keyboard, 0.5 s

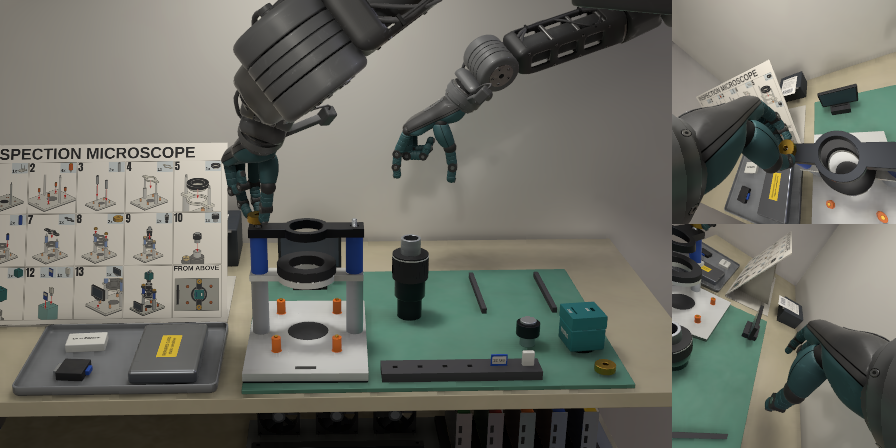R 149 504 1610, 0 100 0, -97 0 25, 54, tips 15 -1 124, 15 94 125, 6 43 74, -10 41 66. L -119 480 1353, 2 100 2, 49 1 -87, 22, tips 14 -27 124, 23 -64 125, 6 -65 125, -10 -43 55. Base. Camera 701, 0 35 94, 100 1 0

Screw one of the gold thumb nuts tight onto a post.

L> s2 e18 x15 thumb 2 -2 0 index 0 1 0
